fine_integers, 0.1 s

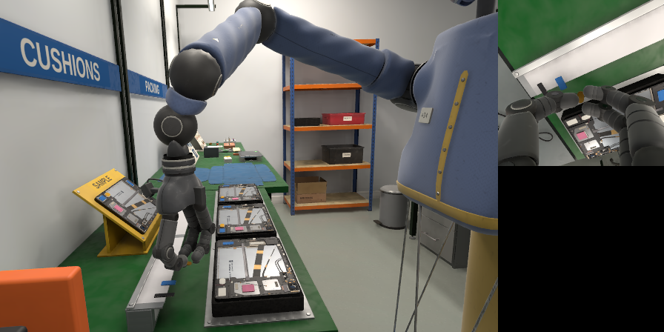R 779 193 871, -1 1 -100, -47 -88 0, 5, tips 0 -15 158, 15 13 160, -15 12 160. Base. Camera 692 769 1163, -7 -98 -18, -100 7 -3
77947,19282,87099,-30424,7520,171,507,0,-1499,15849,1517,1267,15965,-1517,1249,16019,0,0,0

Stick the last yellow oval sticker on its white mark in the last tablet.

75554,20121,87402,-28409,13177,162,178,0,-1343,15765,1517,1122,15886,-1517,1022,15923,-1,-3,-3
